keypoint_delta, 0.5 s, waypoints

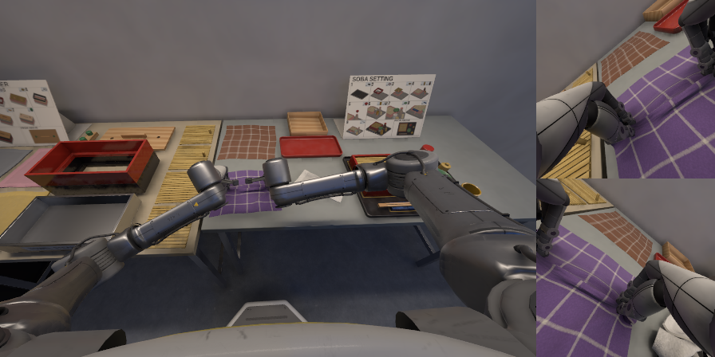R 3 614 474, 0 100 0, -5 0 100, 0, tips 17 40 135, 25 51 135, 6 51 135, -12 52 131. L -176 615 464, 0 100 1, 5 1 -100, 0, tips 16 -38 135, 26 -52 135, 7 -53 136, -11 -51 132. Base. Head -3 50. Camera 1451, 0 77 64, 100 0 0

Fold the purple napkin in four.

R500479501500500500500500500t503526490i497490496m500495497r500501500 L499479501501501499501501499t503474491i495512495m499508496r500500500 B500500500 E500500
